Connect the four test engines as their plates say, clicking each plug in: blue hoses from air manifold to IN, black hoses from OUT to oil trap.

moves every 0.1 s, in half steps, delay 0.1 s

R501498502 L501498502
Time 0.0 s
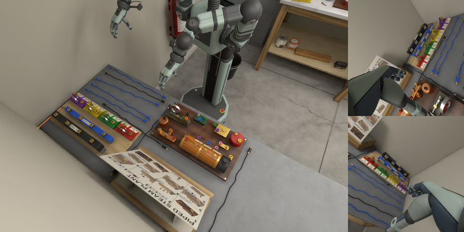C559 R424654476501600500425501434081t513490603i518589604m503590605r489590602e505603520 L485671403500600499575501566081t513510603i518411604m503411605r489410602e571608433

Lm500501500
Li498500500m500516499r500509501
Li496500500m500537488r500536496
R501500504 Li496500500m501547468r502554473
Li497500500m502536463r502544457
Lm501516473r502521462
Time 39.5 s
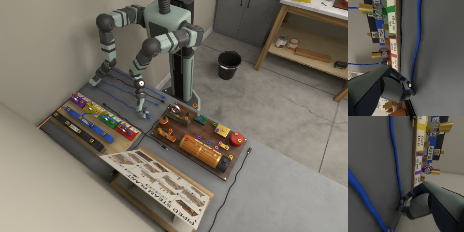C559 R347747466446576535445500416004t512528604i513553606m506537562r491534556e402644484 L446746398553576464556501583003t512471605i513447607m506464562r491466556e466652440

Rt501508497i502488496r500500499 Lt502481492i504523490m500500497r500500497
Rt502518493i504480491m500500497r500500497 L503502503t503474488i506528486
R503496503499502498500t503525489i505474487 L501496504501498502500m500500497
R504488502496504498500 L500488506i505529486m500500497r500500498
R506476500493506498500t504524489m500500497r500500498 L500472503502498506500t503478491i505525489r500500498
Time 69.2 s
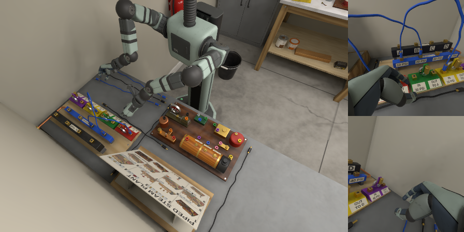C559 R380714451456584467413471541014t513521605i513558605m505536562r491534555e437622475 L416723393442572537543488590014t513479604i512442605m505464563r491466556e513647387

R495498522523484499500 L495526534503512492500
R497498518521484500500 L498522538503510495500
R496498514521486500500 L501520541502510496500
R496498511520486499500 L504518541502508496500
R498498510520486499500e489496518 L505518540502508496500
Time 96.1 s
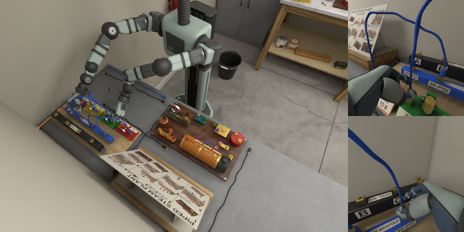C559 R352717388514565425402500482010t513524605i513556605m506537562r492534555e406654482 L399725383425562476470500595010t513476604i513444606m506463556r491466551e479660415

Rt500506500i500496500 Lt499496501i500506500
R503496500 Li500506499
Rt500505500i500495500 L501498502t500494500i500507500
Rt500505500i501495500 Lt500494500i500506500
Rt500505500i501495500 L503500500t500494499i501505500
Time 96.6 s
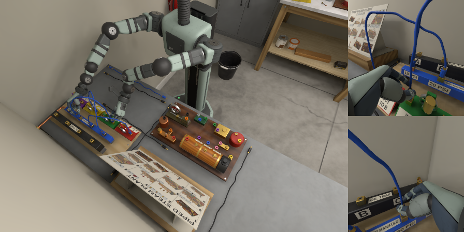C559 R352717388514565425402500482003t513529605i513552605m506537562r492534555e406654482 L399725383425562476470500595003t512472605i513450605m506463562r491467556e479660415

R504500502t500505500i501495500 Lt500494499i501507499
R503502503i500495500 L503502500t500497499i501504499
R503506503t500506498i500495498 L502506499t501490497i502510496m500500499r500499498
R503514503t501513495i502487495m500500498r500500498 L499510498t502484494i503516493m500500497r500500497
R503522500t501520492i503481492m500500497 L499514498t502480492i504520491
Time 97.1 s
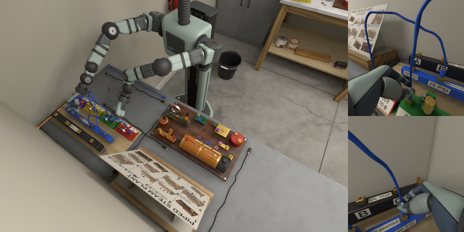C559 R352717388513564425402500482000t513532605i513548606m506537562r492534555e406655482 L399726383425562476470500595000t513469605i514454606m506463562r491466555e479661415

R501528502t501522491i504479491r500500497 L499516498t501480492m500500497r500500498
R501532502m500500497 L499520498m500500497r500500498
R500532503r500500498 Lr500500498
R501530502m500500497r500500498 Lm500500497r500500498
Rt499517492i503482492r500500498 L498514501
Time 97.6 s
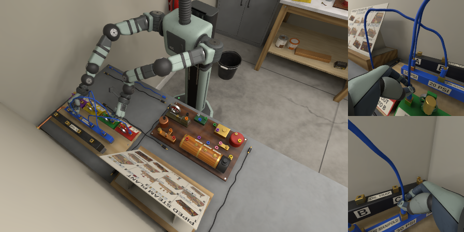C559 R352719388513563424402499483000t516537604i514545605m506537558r492534552e406658481 L399727383424561476469500595000t515466604i514457605m506463557r491466551e479663416

Li503517492m500500498r500499498
Rm500500498r500501498 Lm500500498r500499498
hold
hold
R505518503m500501498r500501498 L503510503m500499499r500499498
R507512505 L504508505
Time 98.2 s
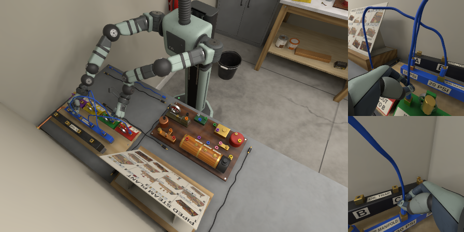C559 R352719388513563424402499483000t516537604i514544605m506537554r492535549e406658481 L398727383425561476469500595000t516465604i515458605m506463554r491465548e479663416

R507510505
R507508505 L505506503
R504506505
hold
hold
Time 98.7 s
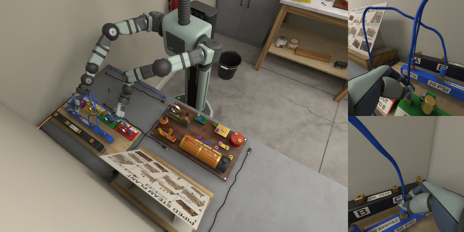C559 R352718388513564424402500482000t516537604i514544605m506538553r492535547e406656481 L398727383425561476469500595000t516465604i515458605m506462553r491464547e479662416

Ri503483492r500501500 Lt499484493i502516492r500499500
Rt499510496i502490495m500500501r500500501 Lt499490495i501510495m500501502r500500502
Rt498496499i500502499m500499503r500499504 Lt497502499i499497499m500500505r500502505
Rt497487500i498510500m500499506r500497506 Lt497511501i498488501m500501508r500501506
Rt497485501i498512501r500498506 Lt497512501i498486501r500501505
Rt497485501i498512501m500501504r500500505 Lt497512501i498486501m500500504r500501504
Rt498494501i498508501m500501503 Lt497508500i498492500
